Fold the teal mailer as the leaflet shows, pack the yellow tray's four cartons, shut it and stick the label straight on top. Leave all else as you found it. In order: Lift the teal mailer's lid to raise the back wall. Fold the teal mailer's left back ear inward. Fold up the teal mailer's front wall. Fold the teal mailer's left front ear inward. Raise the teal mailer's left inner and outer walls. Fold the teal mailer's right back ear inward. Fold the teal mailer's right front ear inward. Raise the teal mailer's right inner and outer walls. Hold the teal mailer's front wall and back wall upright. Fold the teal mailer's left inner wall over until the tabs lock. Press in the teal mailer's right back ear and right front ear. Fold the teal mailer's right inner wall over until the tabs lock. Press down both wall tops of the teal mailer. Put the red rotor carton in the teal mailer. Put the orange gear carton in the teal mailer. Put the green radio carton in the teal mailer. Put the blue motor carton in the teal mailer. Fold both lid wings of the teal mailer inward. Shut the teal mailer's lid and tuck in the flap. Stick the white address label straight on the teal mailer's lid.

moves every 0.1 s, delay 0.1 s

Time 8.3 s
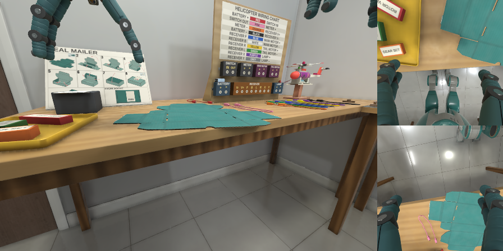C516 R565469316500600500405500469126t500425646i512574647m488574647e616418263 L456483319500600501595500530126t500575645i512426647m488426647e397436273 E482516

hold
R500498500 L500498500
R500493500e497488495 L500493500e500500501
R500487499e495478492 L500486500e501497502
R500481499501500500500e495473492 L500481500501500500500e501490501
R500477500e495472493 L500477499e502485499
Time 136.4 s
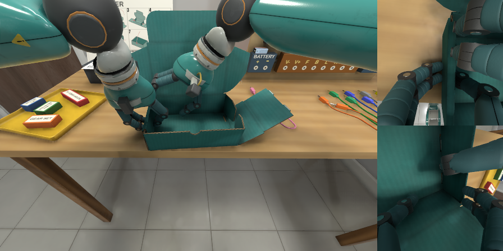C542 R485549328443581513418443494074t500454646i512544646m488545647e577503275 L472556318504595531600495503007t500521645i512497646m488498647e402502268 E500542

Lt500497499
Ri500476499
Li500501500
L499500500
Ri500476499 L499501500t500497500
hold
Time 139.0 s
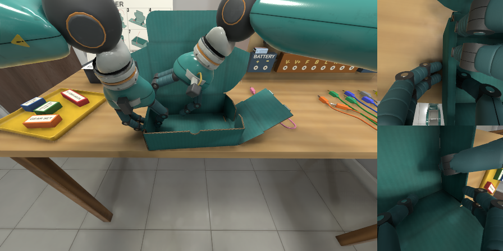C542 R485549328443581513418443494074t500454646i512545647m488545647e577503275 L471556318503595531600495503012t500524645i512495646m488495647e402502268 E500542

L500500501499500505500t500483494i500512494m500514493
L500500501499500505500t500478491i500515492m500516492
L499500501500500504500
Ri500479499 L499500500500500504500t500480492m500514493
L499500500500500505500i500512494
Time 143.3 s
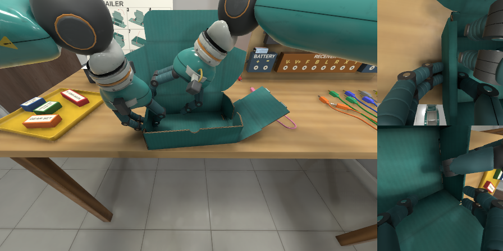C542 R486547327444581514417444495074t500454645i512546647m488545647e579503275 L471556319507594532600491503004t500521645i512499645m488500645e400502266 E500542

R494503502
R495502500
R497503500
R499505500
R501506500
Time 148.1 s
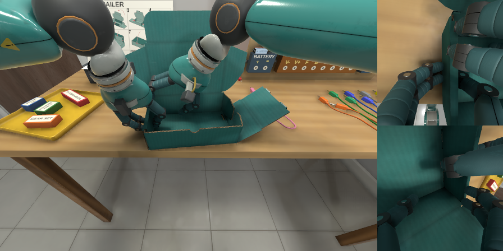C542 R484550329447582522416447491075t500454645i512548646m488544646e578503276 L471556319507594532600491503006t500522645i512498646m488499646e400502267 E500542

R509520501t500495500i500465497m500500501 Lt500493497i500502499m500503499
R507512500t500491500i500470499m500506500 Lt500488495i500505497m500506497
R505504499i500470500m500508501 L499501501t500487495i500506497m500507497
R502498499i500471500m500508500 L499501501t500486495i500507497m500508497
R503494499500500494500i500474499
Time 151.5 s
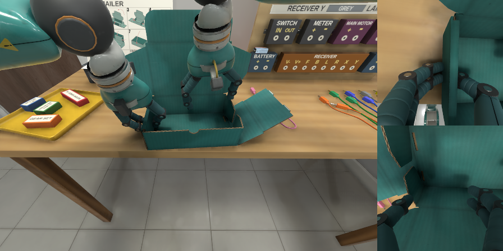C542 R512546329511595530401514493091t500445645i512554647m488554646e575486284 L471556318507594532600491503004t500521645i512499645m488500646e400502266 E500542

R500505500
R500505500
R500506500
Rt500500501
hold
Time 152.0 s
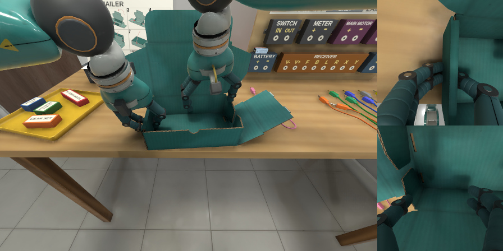C542 R512547329512594531401515493093t500444645i512554647m488554646e574487284 L471556318507594532600491503004t500521645i512499645m488500646e400502266 E500542

hold
hold
Rt500502501
hold
hold
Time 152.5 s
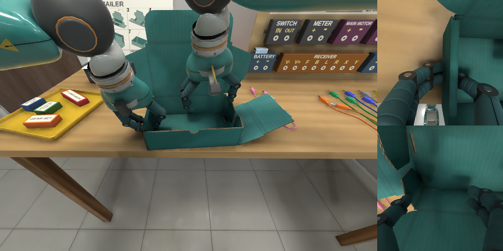C542 R512547329513594531401516494093t500444645i512554647m488554646e574486284 L471556318507594532600491503004t500521645i512499645m488500645e400502266 E500542

R500504501t500503501
R498504500
R496505500
R496505499
R497506499499500502500t500505500
R499506499
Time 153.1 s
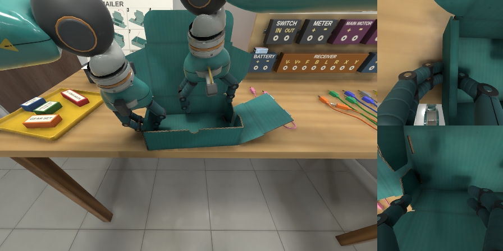C542 R511548328513594531401516494094t500443646i512554647m488554646e572487284 L471556318507594532600491503004t500521645i512499645m488500645e400502266 E500542

R500506499t500506500
Rt500507501
hold
hold
R500495501t500507501
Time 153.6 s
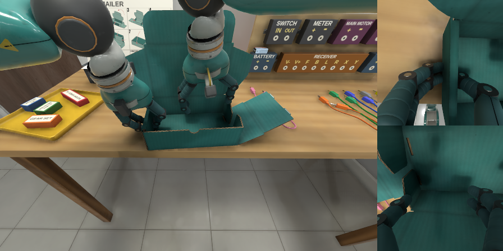C542 R511548328513594530401516494093t500443645i512554647m488554646e572487284 L471556318507594532600491503004t500521645i512499645m488500645e400502266 E500542

R500487499499500502500
R502485489495500502500
R504490478490501500500t500498500 Lt500486494i500504498m500508496
R506497470487502499500t500496500e505497500
R506501468485502499500
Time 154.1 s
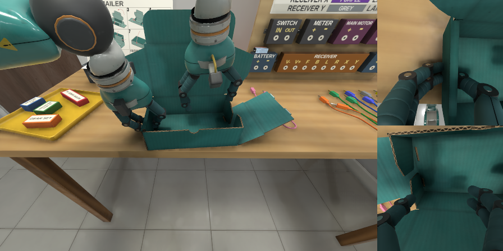C542 R512543321513597520401514493088t500449646i512554647m488554646e575485284 L471556318507594532600491503004t500521645i512499645m488500645e400502266 E500542

R505505474488501500500t500497499
R504508482491501500500
R502509490t500499500
R500508497
R497506499
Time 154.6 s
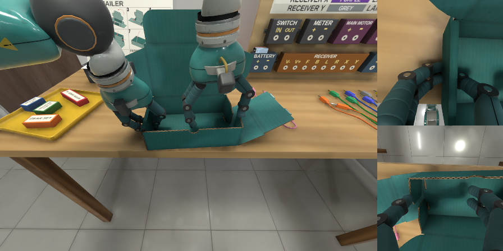C542 R514545310514599505401514493092t500445645i512554647m488554646e576487283 L471556318507594532600491503004t500521645i512499645m488499646e400502266 E500542

R495504500
R495504500
R496505501
R498505502t500502500
R499506502t500503500
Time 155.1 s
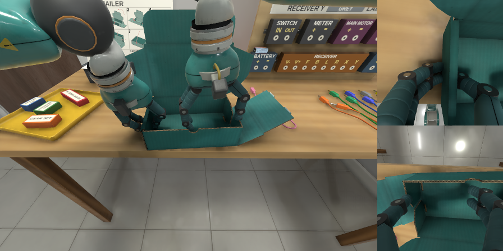C542 R512547311514599505401515493094t500443645i512554647m488554646e574488283 L471556318507594532600491503004t500521645i512499645m488499646e400502266 E500542

hold
Rt500504500
Rt500505501
hold
Rt500505501
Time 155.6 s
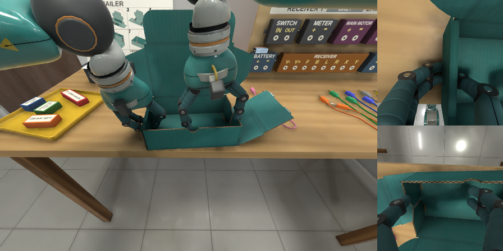C542 R512548311515599505401515493094t500443645i512554647m488554646e573488284 L471556318507594532600491503004t500521645i512499645m488499646e400502266 E500542

R500502500t500508501i500496500m500495500 Lt500484494i500506498m500511495
R500493499t500514501i500488500m500487500 L500502500t500480491i500509496m500514493
R502483500i500488500 L500503500m500515493
R512477503500501505500t500499500i500488500m500488500 Lt500480491
R522477504501501509500t500492500i500488500m500488500 Li500510496m500515492
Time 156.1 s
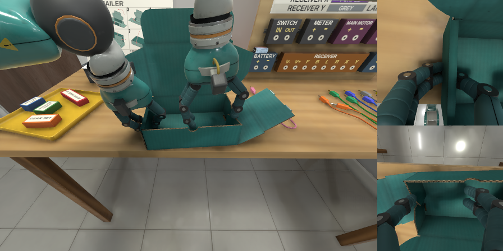C542 R513543311513599505401514493071t500455646i512544646m488543646e577485284 L471556318507594532600491503004t500520644i512499645m488499646e400502266 E500542

R527479504501501511500i500488500m500488500
R528481504501500511500i500488500m500488500
R531486506501500512500i500488500m500488500
R533491506501501512500i500488500m500488500
R535494506501501512500i500488500m500488500
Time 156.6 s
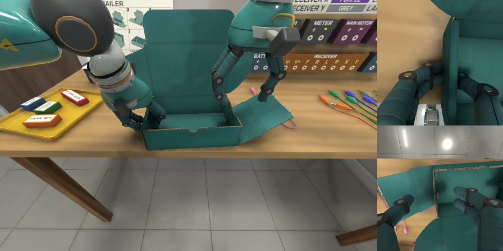C542 R528533314493599507400493494064t500446646i512527647m488527646e600483274 L471556318507594532600491503004t500520644i512499645m488500646e400502266 E500542

R535494506501501513500t500508500i500499500m500499500
R534494505501501513500t500517499i500496498m500496498
R535494505502501512500t500510500i500496500m500496500
R535495506502501512500t500512499i500496500m500496500
R534498506501501513500t500512500i500497501
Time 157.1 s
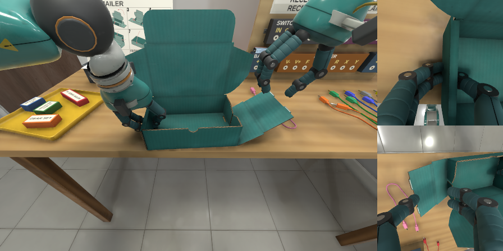C542 R546529316470595510405470496043t500458646i512519646m488518646e619482258 L471556318507594532600491503004t500520644i512499645m488500646e400502266 E500542

R532508506501501514500t500512500m500498500
R529518506501501515500t500512500
R527523506502501515500t500512500i500499500
R527524506502501515500t500512500
R524525505502501515500t500505499i500495499m500496499
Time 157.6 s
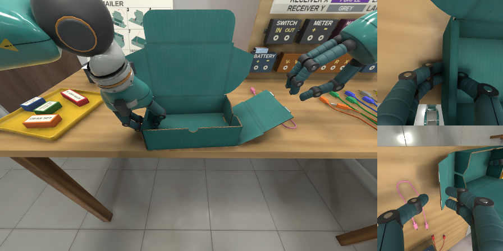C542 R562536320445583513417445496023t500476645i512516647m488516646e626488244 L471556318507594532600491503004t500520644i512499645m488500646e400502266 E500542

R518526505502501515500t500511496i500489497m500490497
R506529504502501513500t500502500i500499500m500500501
R494529502501501510500t500508498i500496498m500497499
R493520501501501506500t500499502i500506502m500506502
Ri500505501
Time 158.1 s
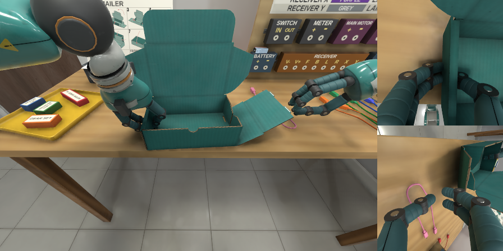C542 R566548321428568516431428496010t500484644i512511645m488512646e623499240 L471556318507594532600491503004t500520644i512499645m488500646e400502266 E500542

R500500500500500500500
hold
R498501500e501496502
R489503500
R481503500
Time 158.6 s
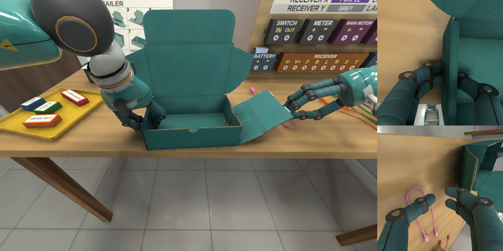C542 R565550322427566516433426496015t500484645i512516646m488516647e622500240 L471557318507594532600491503004t500520644i512499645m488500646e400502266 E500542

R480498499499500503500
R485489500499500506500
R486486500500500507500
R484485499500500505500
R483486498500500503500
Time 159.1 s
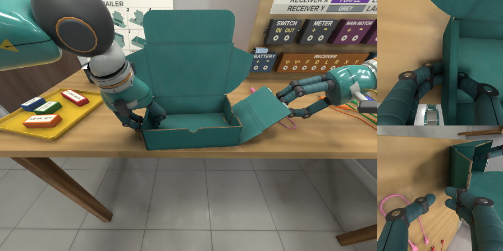C542 R555546321422560516438421496015t500483645i512516646m488516647e621502241 L471557318507594532600491503004t500520644i512499645m488500646e400502266 E500542

R482486499
R481488499
R480489499
R480491500
R480493500
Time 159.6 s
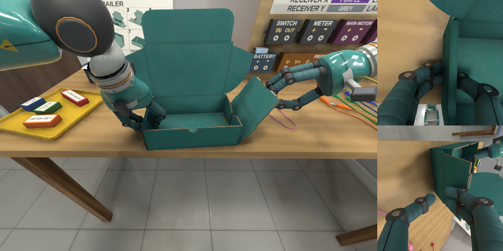C542 R545539320421559516440420496015t500483645i512516646m488516647e620501243 L471557318507594532600491503004t500520644i512499645m488500646e400502266 E500542

R481495499
R484497499
R490498500
hold
R500500500
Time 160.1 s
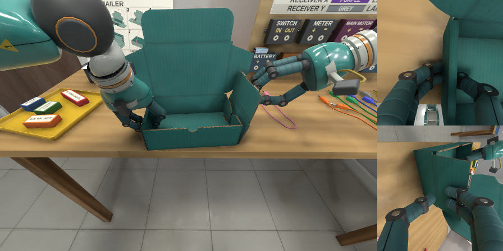C542 R537537320421559516440420496015t500483645i512516646m488516647e619502245 L471557318507594532600491503004t500520644i512499645m488500646e400502266 E500542

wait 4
R500500501
hold
hold
hold
R498501500500499500500t500491500i500509500m500509500
R495502500t500486500i500517500m500513500
R495503500i500518500m500512500
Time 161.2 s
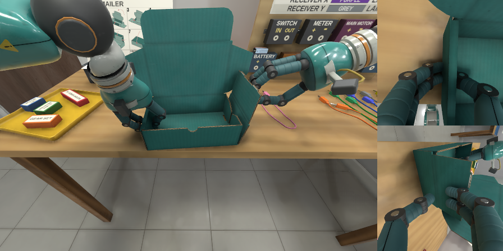C542 R536538320421559515440420496027t500477645i512522646m488522647e618502246 L471557318507594532600491503004t500520644i512499645m488500646e400502266 E500542

R496504500i500515500 Li500509496m500516491
R497504500i500510499
R497504500e500498502
R493503500500500498500i500503500
R488503500500500496500i500500501
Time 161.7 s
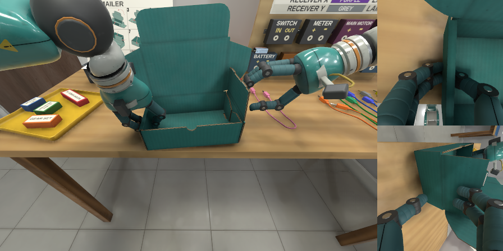C542 R534539320421560515439421496046t500470645i512536645m488529647e617502247 L471557318507594532600491503003t500520644i512499645m488500646e400502266 E500542

R485504500i500498501
R485506499500500498500i500497501
R484508499500500498500i500498501
R484509499500500498500i500499501
R487508499501500492500i500500501
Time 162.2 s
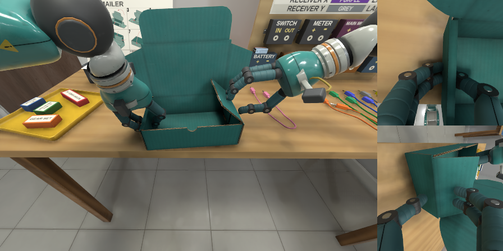C542 R526543319424563515436424496043t500470645i512530646m488529647e614503250 L471557318507594532600491503004t500520644i512499645m488500646e400502266 E500542

R491506499501500485500i500500501
R493504500501500481500
R494505500501500481500
R494507500501500481500i500499501
R495508500501500481500
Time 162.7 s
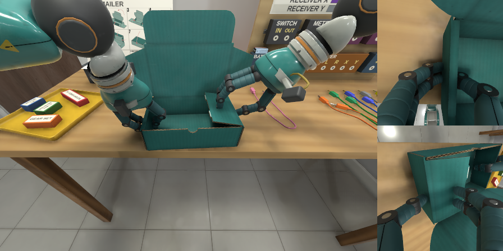C542 R523546319448583517415448494043t500470645i512530647m488529647e610496260 L471557318507594532600492503004t500520644i512499645m488500646e400502266 E500542

R495507500501500482500
R495507500501500483500
R497505500501500489500t500501501
R499503500500500495500
Ri500499500
